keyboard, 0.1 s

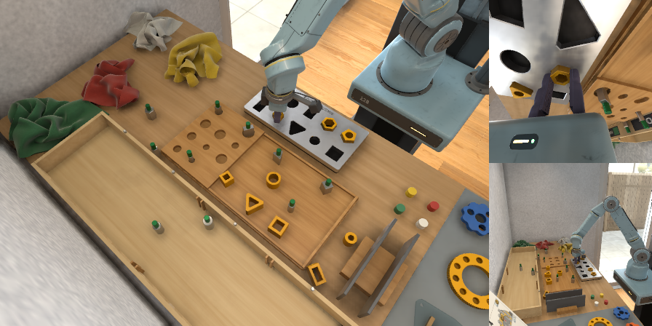R 65 700 539, 0 100 0, -19 0 -98, 26. Base. Camera 737, -3 87 50, 100 3 0

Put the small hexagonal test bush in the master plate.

> z15
